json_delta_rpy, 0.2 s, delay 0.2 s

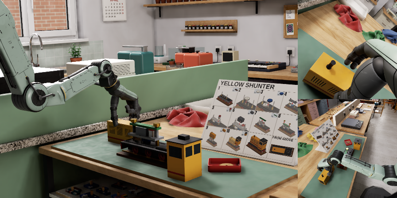R 687 -35 111, 0 -1 -100, 99 -17 0, 74, tips 20 10 149, 31 103 150, 8 103 150, -13 48 79. Camera -829 -1331 532, 78 60 -17, 60 -80 -4

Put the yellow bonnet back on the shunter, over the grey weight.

{"arm": {"position": {"x": -0.8, "y": -0.3, "z": -4.9}, "grip": 0.65}}
